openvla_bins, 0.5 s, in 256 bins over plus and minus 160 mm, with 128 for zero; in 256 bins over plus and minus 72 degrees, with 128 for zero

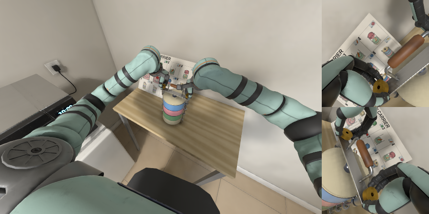R 133 -58 518, 1 65 76, 5 -76 65, 21, tips 11 21 104, 21 54 105, 5 55 105. L 13 -115 571, 0 66 75, -47 67 -58, 21, tips 14 -20 104, 20 -54 106, 5 -55 105. Base. Head 20 47. Camera 592, -1 -66 -76

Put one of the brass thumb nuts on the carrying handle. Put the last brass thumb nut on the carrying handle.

128 128 128 128 167 173 20 128 128 128 128 128 128 128 128 128 128 128 128 129 174 180 19 128 128 128 128 128 128 128 128 128 128 128 128 128 128
